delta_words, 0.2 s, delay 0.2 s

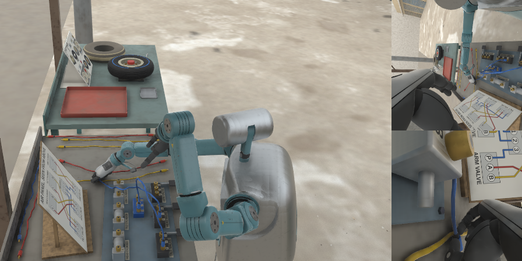R -382 1311 1790, -39 84 38, -71 -2 -70, 1, tips 18 37 106, 19 62 105, 7 44 68. L -95 761 1179, -59 81 2, -13 -6 -99, 96, tips 15 12 123, 21 -106 124, 4 -106 125. Base. Camera 2153, 3 49 87, 100 -7 0

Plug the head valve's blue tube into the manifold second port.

R down 1 away 1 close 1t502514491i502486494m500500496 L left 1 away 1 B500500500
